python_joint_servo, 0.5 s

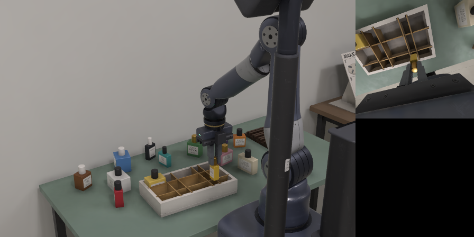R joints -8 12 118 0 51 13, 340 41 136, -1 -1 -100, -7 -100 1, 14. Torso joints 518. Base. Camera -799 908 899, 77 -49 -39, -55 -84 -2
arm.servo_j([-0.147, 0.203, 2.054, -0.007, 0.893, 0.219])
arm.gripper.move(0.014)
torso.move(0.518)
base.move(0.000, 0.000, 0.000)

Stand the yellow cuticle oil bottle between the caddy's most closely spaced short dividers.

arm.servo_j([-0.150, 0.218, 2.070, -0.006, 0.854, 0.229])
arm.gripper.move(0.000)
base.move(0.000, 0.000, 0.001)
